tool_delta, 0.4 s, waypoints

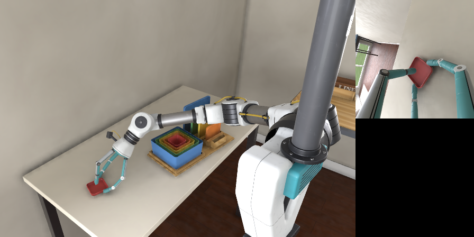R -304 815 845, -60 69 -40, 58 72 37, 47, tips 0 -2 198, 38 21 200, -39 22 199. Base. Camera 844, 0 53 85, 100 -1 0

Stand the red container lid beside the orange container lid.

R500491491500500500485t500500500i485499498m516499499 B500500500
